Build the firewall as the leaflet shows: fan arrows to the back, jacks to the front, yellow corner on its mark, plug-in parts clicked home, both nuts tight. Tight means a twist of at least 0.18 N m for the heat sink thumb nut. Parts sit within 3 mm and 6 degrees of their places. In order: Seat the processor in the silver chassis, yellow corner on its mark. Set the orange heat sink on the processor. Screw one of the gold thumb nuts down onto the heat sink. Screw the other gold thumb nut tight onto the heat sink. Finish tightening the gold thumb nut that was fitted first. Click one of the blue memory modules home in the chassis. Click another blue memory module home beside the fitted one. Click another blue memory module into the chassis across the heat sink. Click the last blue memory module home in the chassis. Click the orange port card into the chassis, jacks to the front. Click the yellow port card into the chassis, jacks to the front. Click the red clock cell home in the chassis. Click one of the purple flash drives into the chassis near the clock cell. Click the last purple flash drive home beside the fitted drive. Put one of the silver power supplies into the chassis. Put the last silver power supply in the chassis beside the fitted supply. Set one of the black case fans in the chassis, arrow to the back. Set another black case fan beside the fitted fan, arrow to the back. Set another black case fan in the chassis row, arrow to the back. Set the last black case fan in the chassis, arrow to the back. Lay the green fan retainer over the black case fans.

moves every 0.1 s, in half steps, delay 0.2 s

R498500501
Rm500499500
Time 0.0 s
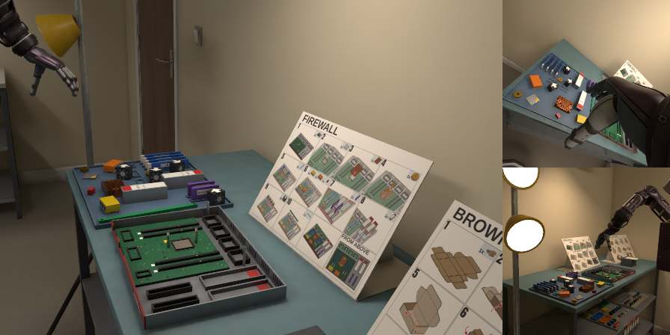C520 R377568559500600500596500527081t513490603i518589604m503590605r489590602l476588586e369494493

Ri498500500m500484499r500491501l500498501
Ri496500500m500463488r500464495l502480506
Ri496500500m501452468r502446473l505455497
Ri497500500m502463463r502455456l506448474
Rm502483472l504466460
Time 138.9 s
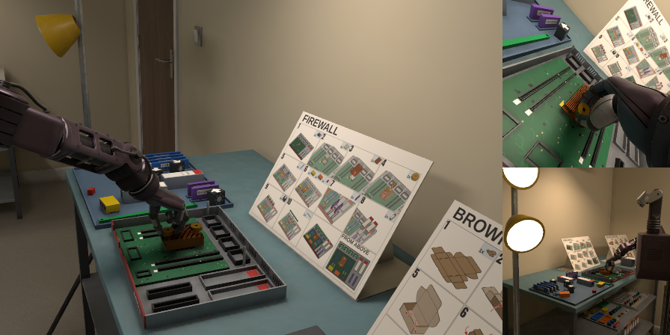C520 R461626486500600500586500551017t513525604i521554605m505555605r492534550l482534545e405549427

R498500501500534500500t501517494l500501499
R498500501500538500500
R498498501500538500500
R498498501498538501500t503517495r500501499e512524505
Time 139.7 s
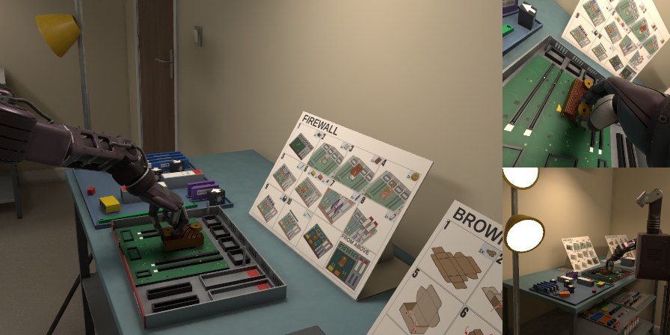C520 R461626487500600500599500514018t511525604i520554606m505555605r492535547l482535543e408556428

R499498502498538501500
R499498502498538501500t504522492
R498498501500538500500
R498498501500538500500e528494523
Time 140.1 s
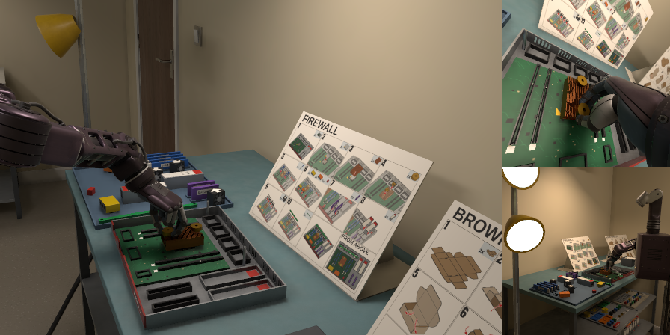C520 R461626487500600500599500486017t511525604i521554605m505555605r492536547l482535543e413558431

R498498499499536498500t506525490i496487495m499488495e533474532
R498498499498532499500e534460536
R498498501498530501500t507525490e532458536
R498498499500530500500e529456539
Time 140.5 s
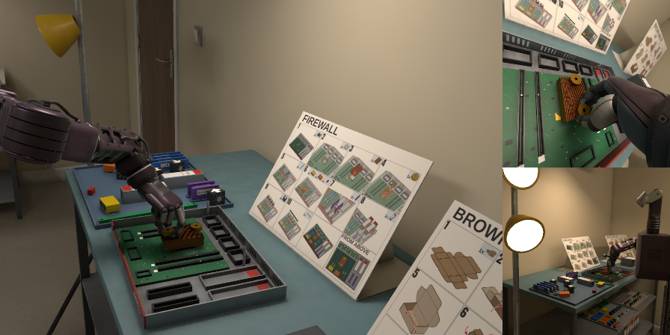C520 R461626487500600500592500461017t511525604i521553605m505555605r492536547l482535543e419557436

R498498499500530500500e527452542
R498498499500532500500e529454548
R498498501500534500500e527458548
R498498501500536500500e525466549
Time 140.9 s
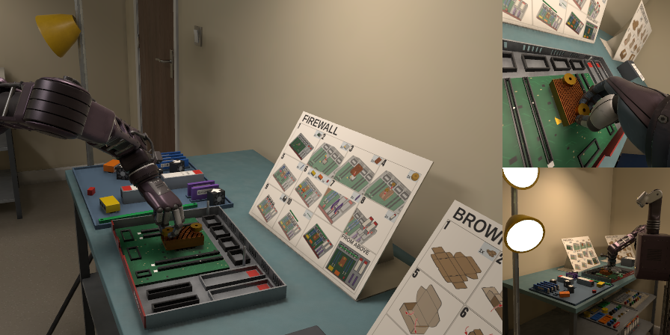C520 R461626487500600500582500443017t512525604i520554605m504554605r492536547l482535543e425548444

R498498501500538500500e520470546
R498498501500538500500e517474543
R498496499500538500500e515478542
R498498499500536500500e514486533
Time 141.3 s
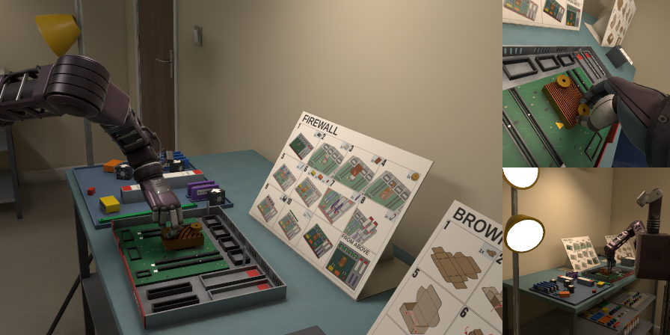C520 R461626487500600500565500424017t511525604i520554605m504554605r492536547l482535543e430541453

R498498501500526500500
R499498502500518500500e507496515
R499498502500514500500t509526489i498486495m500491496
R499498502500512500500e503494511
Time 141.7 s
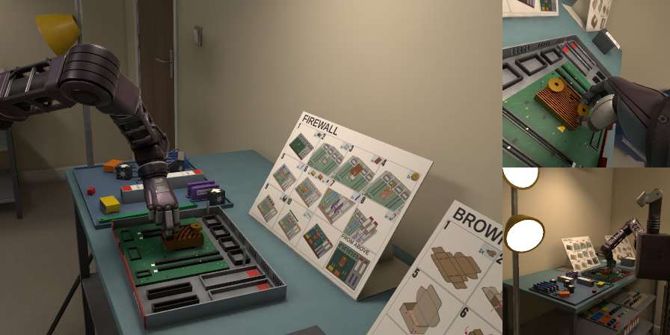C520 R461626487500600500546500411016t509525604i520554605m505553604r492536547l482535543e433539459

R499498502500512500500
R498498501500516500500e505494515
R498498501500526500500t511525490i497485495m500489496e505488524
R498498501500536500500e508484533
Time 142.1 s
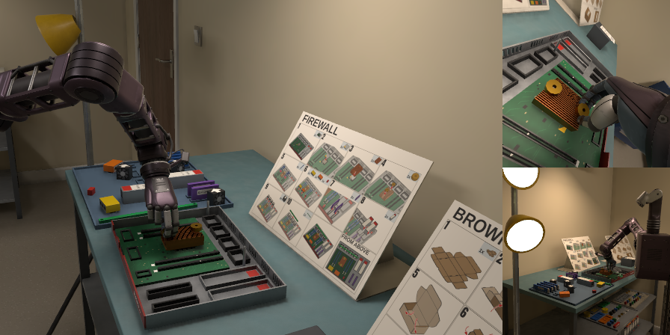C520 R461626487500600500538500407016t508525604i520554605m505554604r492536547l482535543e434538462

R499498502500540500500t513525490e509484535
R501498502500538500500e507484536
R501498502500538500500e506488534
R499498502500536500500e505488530
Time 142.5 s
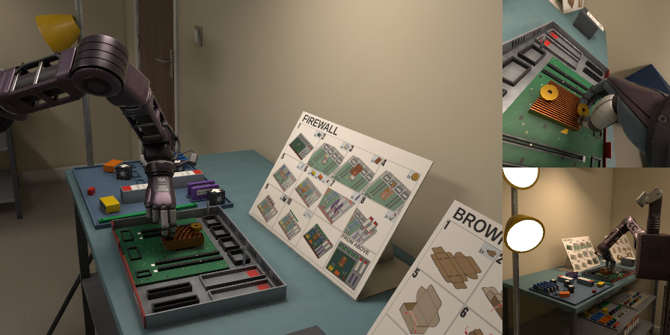C520 R461626487500600500517500401016t508525604i520553605m505554605r492536547l482535543e436535468

R501498502500526500500t514526489
R501498502500518500500e502496512
R500498500500514500500e501498510
R500498500500514500500t516526489
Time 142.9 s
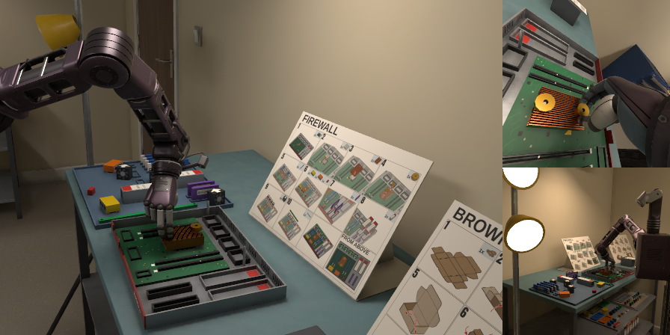C520 R461626487499600499494499400016t508525604i520553605m506554605r492536547l482535543e437533474

R501498502500514500500e501496510
R501498502500514500500
R501498502500514500500e501496510
R501498502500514500500
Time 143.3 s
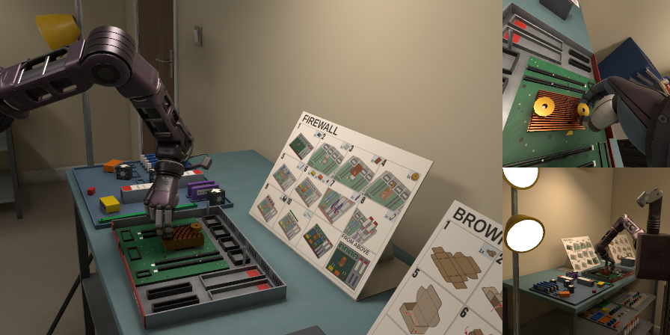C520 R461626487499600500485499401016t508525604i520553605m506554605r492536547l482535543e437532476

R499500502500498500500
hold
Rt517526489i497484494m499488495
hold
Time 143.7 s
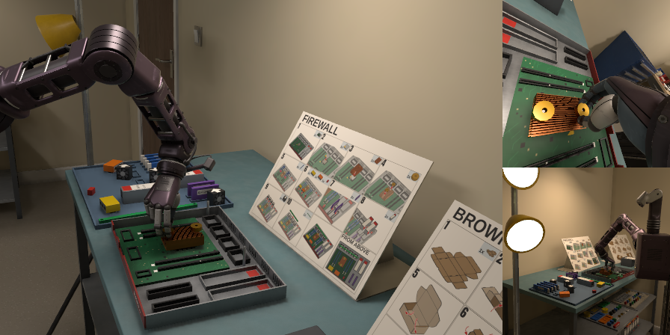C520 R461626487499600499479499402016t508525604i521554605m506554605r492536547l482535543e437532478

hold
R500498500t513521492i497487495m499491496
Rt505508498i498495499m500496499e499496504
R501496502t500499500i500501500m500501500
R501492502t500497500i500503500m501503500e496486516
R500476500t501495500i500505500m500505500e490474516
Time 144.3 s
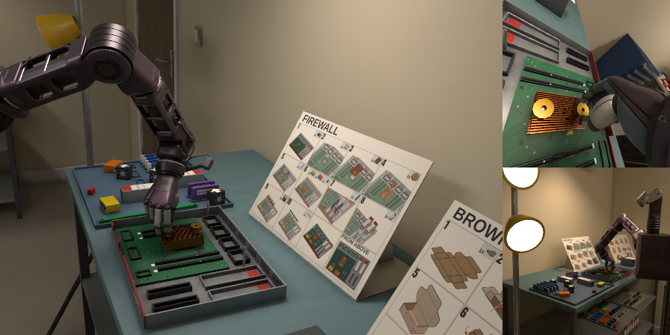C520 R461626487499600500481499402017t509525604i521554605m505554605r492536547l482535543e437531478

R498458501t504504500i499496499m500498499r500498509l500498507e483460520
R496452501t504512498i498492498m500493498r500498507l501498505e479454519
R496456499t504519495i498488497m500490497r500499503l500499502e479460521
R498472499t501501501i500498501m500497501r500500503l500500502e485474513
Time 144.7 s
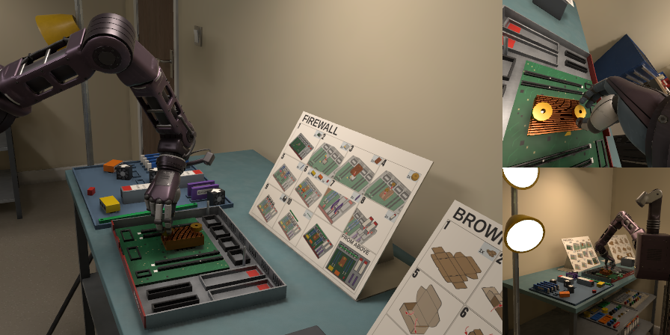C520 R461622487499600500481499402024t510522604i521557606m505558605r492535548l482534544e435526482

Rt501500500i500501500m500500501r500500502
Rt501506498i500497499m500496499r500500501l500500501
Rt500496501i500501500m500501500r500500501l500500501
R499498502m500501501
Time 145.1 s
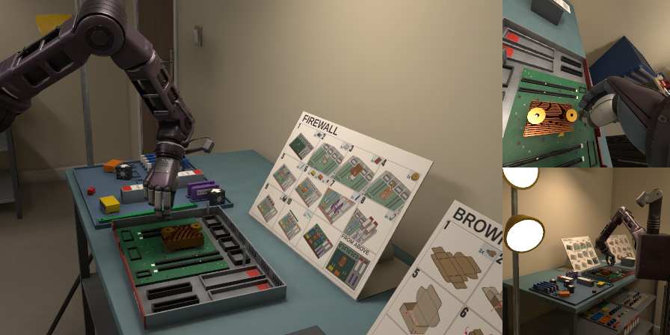C520 R461616487499600500481499402007t513531603i520550605m505551605r492534554l482533549e432520484

B502503505
B508513518
B516527537
B523540553
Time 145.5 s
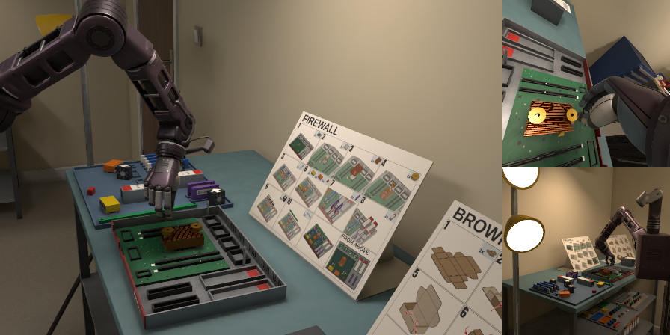C520 R461616488499600500481499402010t513529604i520551605m505551605r492534555l482533550e432520485

B526547562
B526547561
B523540553
B517529540
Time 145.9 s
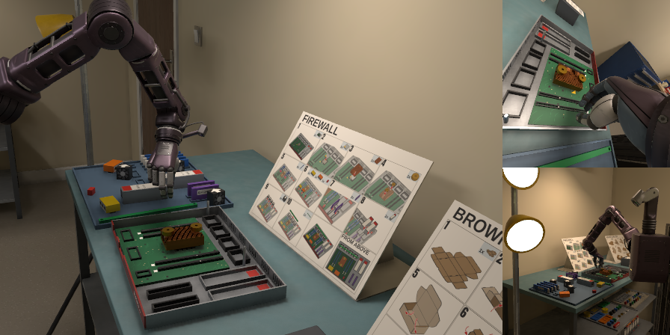C520 R456616522499600499495499400011t513528604i520551605m505552605r492534555l482533550e427520515

B508514520
hold
hold
hold
